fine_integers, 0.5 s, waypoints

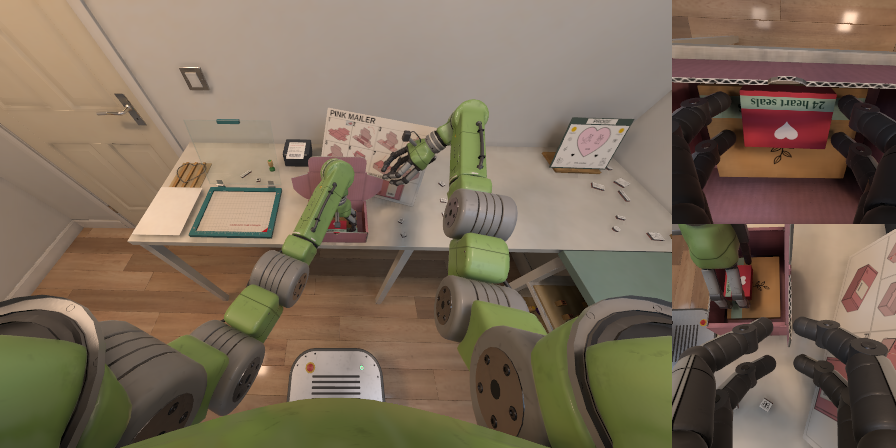R 656 -176 207, 1 65 -76, 100 -1 0, 15, tips 19 -16 147, 18 15 147, -18 16 147, -18 -15 147. L 562 -3 47, 1 0 -100, 1 100 0, 87, tips 18 52 147, 18 -51 146, -18 -51 147, -18 52 147. Base. Head 0 56. Camera 107 -1 726, 56 0 -83, 0 -100 0
65570,-17567,20748,-18238,-18097,-6707,1541,1852,-1593,14676,1842,1548,14656,-1842,1595,14675,-1842,-1539,14658,56178,-342,4735,136,31353,18,8723,1820,5179,14669,1842,-5144,14648,-1842,-5128,14665,-1842,5175,14669,0,0,0,10,9688

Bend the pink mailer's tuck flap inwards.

65507,-17557,20789,-18235,-18087,-6702,1575,1851,-1630,14718,1842,1584,14668,-1842,1631,14686,-1842,-1574,14670,55643,715,14700,-535,30882,-20,8748,1820,5196,14667,1842,-5209,14633,-1842,-5190,14649,-1842,5175,14669,4,2,0,4,9691
